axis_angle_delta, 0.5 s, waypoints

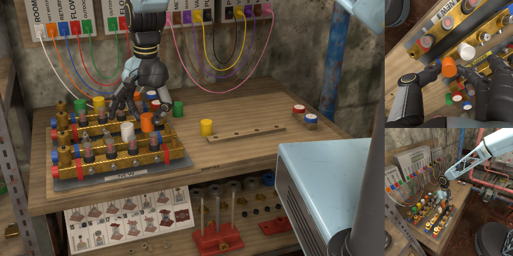R 681 440 122, 3 5 -100, 47 88 6, 28, tips 0 -27 175, 30 95 176, 0 25 177, -30 100 175. Camera -328 396 630, 88 -7 -48, -9 -100 -2

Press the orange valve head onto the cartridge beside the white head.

position: 0.0 0.0 -1.2; gripper: 1.3; thumb: 0.0 3.2 -1.5; index: 0.0 0.0 0.0; middle: 0.0 -5.0 -2.9; ring: 0.0 0.0 0.0
